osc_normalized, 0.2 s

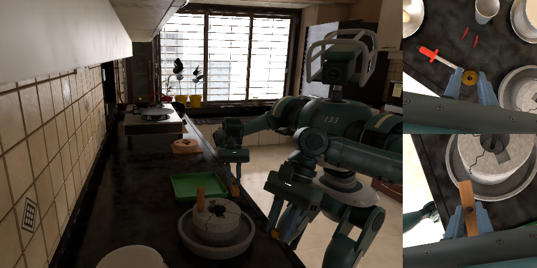R 453 -46 116, 20 41 -89, 91 -42 1, 22. L 581 304 185, 38 6 -92, 17 -99 1, 27. Base. Camera 967 672 552, -45 -85 -28, -89 46 1

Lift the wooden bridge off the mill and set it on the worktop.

[-0.156, -0.106, -0.198, 0.001, 0.001, -0.072, 1.00, 0.000, 0.000, 0.000, 0.000, 0.000, 0.000, 1.00, 0.000, 0.000, 0.000]
